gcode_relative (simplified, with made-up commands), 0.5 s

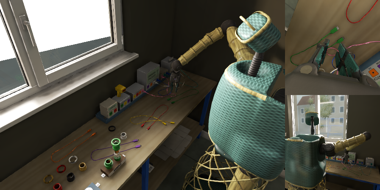R 639 -275 123, 0 0 -100, 92 39 0, 30. Camera -107 1064 1162, 51 -62 -59, -77 -64 1

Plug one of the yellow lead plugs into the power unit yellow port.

G91 G1 X-63.4 Y115.0 Z-2.0 A-0.1 B-0.2 C36.2 S30.0
